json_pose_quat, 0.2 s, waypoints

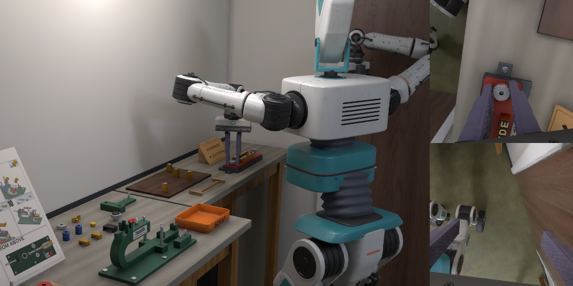R 280 -340 241, 0 0 -100, 0 -100 0, 128. L 445 92 39, 0 -1 -100, 68 73 0, 24. Base. Camera -1237 1365 632, 79 -56 -24, -57 -82 2
{"right": {"position": [0.280, -0.340, 0.241], "rotation": [0.000, -1.000, 0.001, 0.000], "gripper": 0.128}, "left": {"position": [0.445, 0.092, 0.039], "rotation": [0.002, 0.364, 0.931, -0.003], "gripper": 0.024}, "base": [0.000, 0.000, 0.000]}

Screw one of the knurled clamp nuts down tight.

{"left": {"position": [0.445, 0.093, 0.040], "rotation": [0.001, 0.367, 0.930, -0.002], "gripper": 0.032}}
